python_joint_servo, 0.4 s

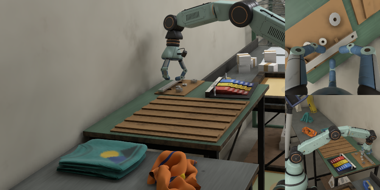R joints 12 44 49 19 79 -44, 628 -56 42, 0 29 -96, 88 46 14, 38, tips 0 -27 133, 23 13 133, -23 13 133. Torso joints 130. Base. Camera -208 1822 559, 45 -85 -27, -89 -45 -7
arm.servo_j([0.204, 0.774, 0.851, 0.338, 1.385, -0.773])
arm.gripper.move(0.038)
arm.move_thumb(0.000, -0.027, 0.133)
arm.move_index(0.023, 0.013, 0.133)
arm.move_middle(-0.023, 0.013, 0.133)
torso.move(0.130)
base.move(0.000, 0.000, 0.000)

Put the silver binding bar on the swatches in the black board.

arm.servo_j([0.203, 0.772, 0.853, 0.337, 1.383, -0.773])
base.move(0.001, -0.006, 0.000)
